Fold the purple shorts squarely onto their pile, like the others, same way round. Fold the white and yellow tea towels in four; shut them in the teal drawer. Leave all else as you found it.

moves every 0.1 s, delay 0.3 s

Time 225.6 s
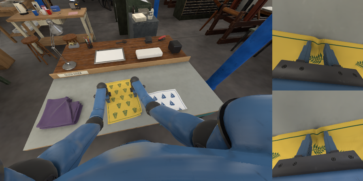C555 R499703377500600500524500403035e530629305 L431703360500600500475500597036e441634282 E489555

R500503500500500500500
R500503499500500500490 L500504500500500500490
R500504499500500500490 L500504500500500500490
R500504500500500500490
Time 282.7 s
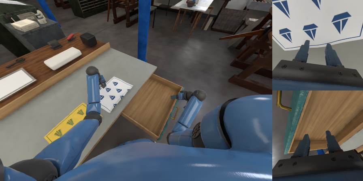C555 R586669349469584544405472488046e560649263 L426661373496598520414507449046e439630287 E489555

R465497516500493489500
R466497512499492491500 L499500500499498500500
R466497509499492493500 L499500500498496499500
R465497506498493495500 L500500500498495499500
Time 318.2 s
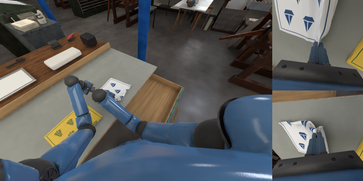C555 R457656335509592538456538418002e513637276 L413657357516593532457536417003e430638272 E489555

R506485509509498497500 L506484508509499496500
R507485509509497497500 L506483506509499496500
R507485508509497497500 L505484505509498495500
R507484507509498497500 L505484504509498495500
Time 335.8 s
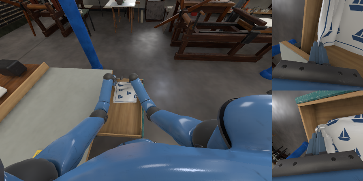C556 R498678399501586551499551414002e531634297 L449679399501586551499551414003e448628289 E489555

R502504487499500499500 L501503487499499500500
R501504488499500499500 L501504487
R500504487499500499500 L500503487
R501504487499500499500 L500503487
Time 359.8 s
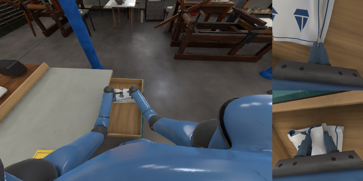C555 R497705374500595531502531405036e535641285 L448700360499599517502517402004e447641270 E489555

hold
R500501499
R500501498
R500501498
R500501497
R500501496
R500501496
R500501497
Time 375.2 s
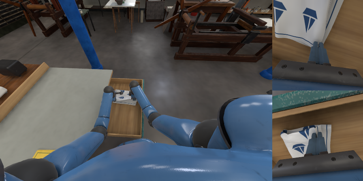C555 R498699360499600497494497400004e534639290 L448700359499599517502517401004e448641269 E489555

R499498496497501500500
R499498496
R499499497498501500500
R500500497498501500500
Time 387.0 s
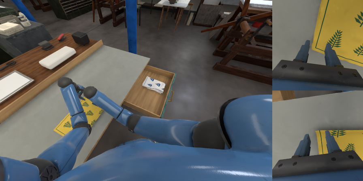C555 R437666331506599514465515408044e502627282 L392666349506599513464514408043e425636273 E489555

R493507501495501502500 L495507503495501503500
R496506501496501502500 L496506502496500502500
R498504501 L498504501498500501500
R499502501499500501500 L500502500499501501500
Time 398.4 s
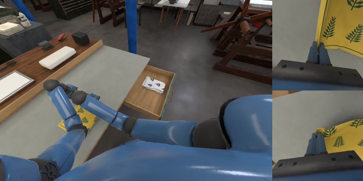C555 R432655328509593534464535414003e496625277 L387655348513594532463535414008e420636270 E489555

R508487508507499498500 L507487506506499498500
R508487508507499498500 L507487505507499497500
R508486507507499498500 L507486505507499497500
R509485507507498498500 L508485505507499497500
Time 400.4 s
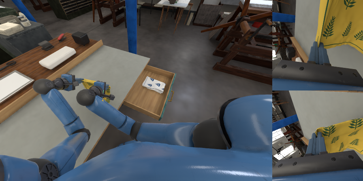C555 R453619343508563578483577439003e504633273 L406619357520563575483578439005e424639266 E489555

R514484503502498499500 L513484499503498500500
R515484502502498500500 L514484499503498499500
R515484502502498500500 L515484498502498499500
R516485502503498499500 L516485498502498499500
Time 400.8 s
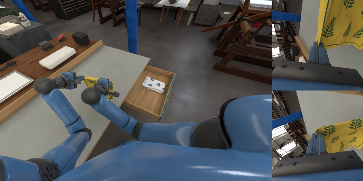C555 R459612345505558581487581443003e507634273 L411611356519559579486581443005e425639267 E489555

R517487502503498499500 L516487498502498499500
R517488502502498499500 L516488498502498500500
R517490503502498500500 L516490499503497500500
R517492503502498500500 L517492499
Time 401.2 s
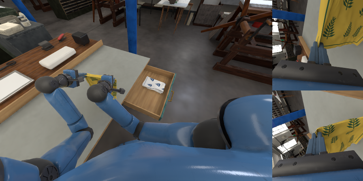C555 R465606346503556583489582445003e508635274 L417605356517556581489583445004e427639269 E489555

R517494502502498499500 L518494498502498499500
R518495502501498499500 L517495498501497500500
R518496502 L517496498
R519496502500498500500 L518496498500498500500
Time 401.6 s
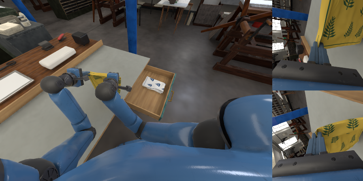C555 R473601347500553585491584447003e511636275 L425601355514553584491585448004e431639270 E489555

R519497502500498499500 L518497498500497500500
R520497502500499499500 L519497497500497500500
R520497501500498500500 L520497497
R521498501 L520498498500498500500
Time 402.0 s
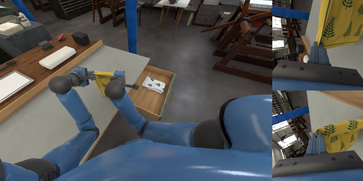C555 R482599348498553585493585447003e515638276 L433599354510553584493585448004e436640270 E489555

R520498502500499499500 L519498498500497500500
R517499502500499499500 L517499498
R514499501500499499500 L513500498500499500500
R509499500 L509500498
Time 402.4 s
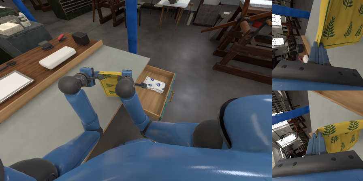C555 R489598349496553585495585447003e519639278 L441598353508553585495585448004e441640271 E489555

R505500500 L505499499
R502500500
L501500500
L501500500500499500500
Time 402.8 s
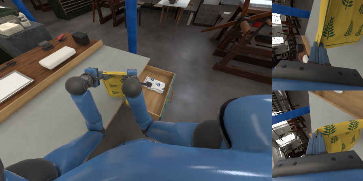C555 R496598349496553585497585447003e522640278 L447598352506553585496585448004e445640271 E489555

R500499500500499500500
hold
hold
hold
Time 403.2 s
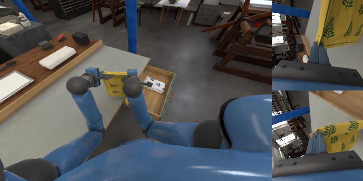C555 R496598349496553585497585447003e523640278 L448598352505553585496585447004e446640271 E489555

hold
hold
hold
hold
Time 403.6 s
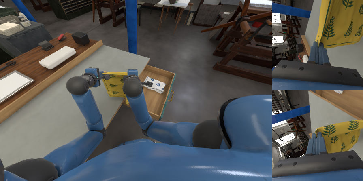C555 R496598349495553585497584447003e523640279 L448598352505553585496585447004e446640271 E489555

hold
hold
hold
hold
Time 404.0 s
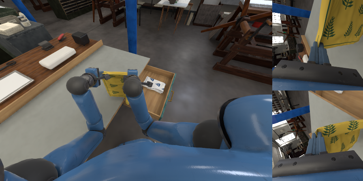C555 R496598350495553585497585447003e523640279 L448598352505553585496585447004e446640271 E489555

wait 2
B499500496
B498501484
B496502468
B494504454
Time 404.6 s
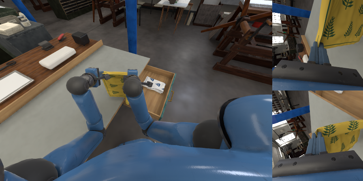C555 R496598350495553585497585447003e523640279 L448598352505553585496585447004e446640271 E489555

B492504443
B491504436
L500499499 B491504434
B492505437
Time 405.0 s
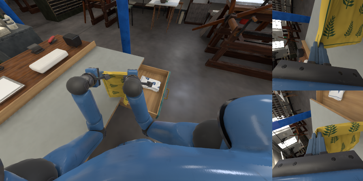C556 R496598349495553584497584447003e523640278 L448598352505553585497585447004e446640270 E489555

B493504445
B494503457
B496502471
B498501487
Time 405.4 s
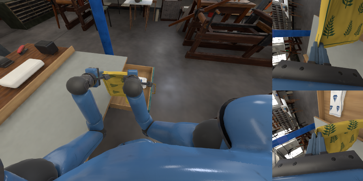C555 R496598350495553585497585447003e522640279 L447598352505553585496585447004e445640271 E489555

hold
hold
hold
hold
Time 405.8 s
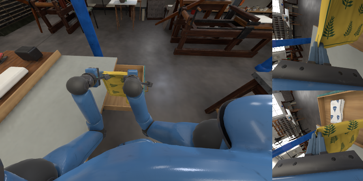C555 R496598350495553585497585447003e523640279 L447598353505553585496585447004e445640271 E489555

hold
hold
hold
hold
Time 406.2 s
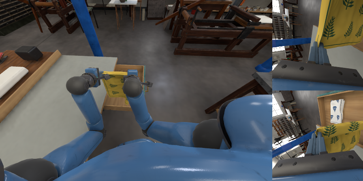C555 R496598349495553584497584447003e523640279 L448598352505553585497585447004e446640271 E489555

hold
hold
hold
R500500500 L500500500
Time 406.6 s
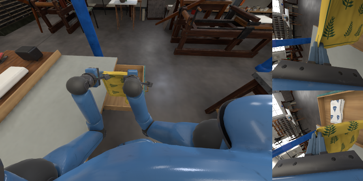C555 R496598350495553585497585447003e523640279 L447598352505553585496585447004e446640271 E489555

R500501500501500500500 L500501500501500500500
R500503501503501500500 L500503500503500500500
R499505501504501499500 L499505501504500500500
R499507501505501499500 L499507501505500500500
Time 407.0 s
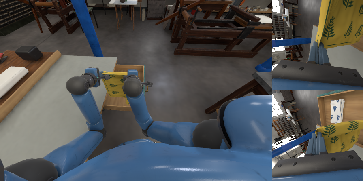C555 R496598350495553585497585447003e523640279 L447598353505553585496585447004e446640271 E489555

R499509501506501499500 L499510501506500499500
R499510501507501499500 L499511501507500499500
R500510501507502499500 L500511501507500500500
R499511501507502499500 L500511501506500500500
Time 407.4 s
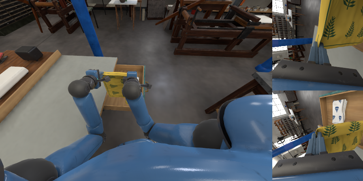C555 R496600350497549587497587451003e526643275 L447600353505548588497588452004e446643265 E489555

R499512501506501499500 L500512501506500499500
R500512500506501499500 L500512500507500499500
R500512500507501499500 L499513500507500500500
R500513500506501500500 L499513500506500500500
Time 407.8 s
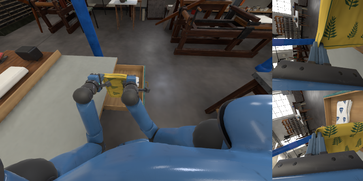C555 R496605351499541591498591459003e533646267 L447605354505540591497592460004e446647252 E489555

R500514500506501500500 L500513500505500500500
R500515500506501499500 L500514500505500500500
R500516499505501499500 L500516499505500499500
R500516499505501500500 L500516499505499499500
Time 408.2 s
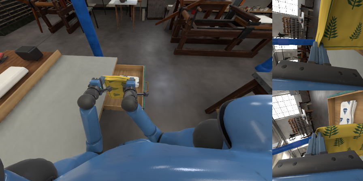C555 R495611351502531595498595469003e541648261 L447611354506530595498595470004e446649240 E489555

R500516499505501500500 L500516499505499500500
R500514499504501499500 L500514499504500500500
R500511499503501499500 L500511499503501500500
R500508499502501500500 L500507499502500500500
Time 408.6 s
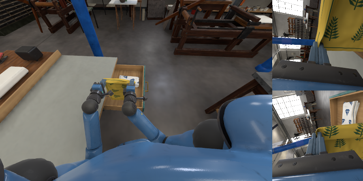C555 R495618351504523597498597477003e547649255 L447618354505523597499597477004e447650230 E489555

R500505500 L500504499
L500501500501500500500
hold
hold
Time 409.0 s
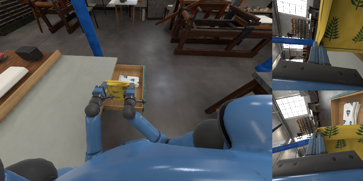C555 R495623350505518598499598482003e551650253 L447623353505518598499598482004e447649225 E489555

hold
hold
hold
hold
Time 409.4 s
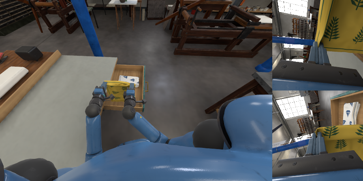C555 R495624351505518598499598482003e551650253 L447624353505517598499599483004e447649224 E489555

R500500500501500500500
hold
hold
hold
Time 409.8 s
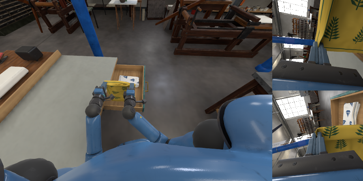C555 R495624351505518598499598482003e551650253 L447624353505517598499599483004e447649224 E489555

hold
R500499499500500499500
R500499499501500498500
R500500500502500497500 L500500500501500500500
R501501500503500495500 L500501500
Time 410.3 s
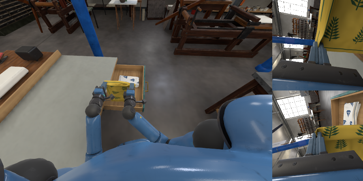C555 R495624351505517598499598483003e551650253 L447624353506517598499599483004e447649224 E489555

R501501499504500494500 L500501499501500500500
R500501499504499493500 L500501499502500500500
R500501500504499493500 L500501499502500500500
R500501500505500493500 L500501499502500500500
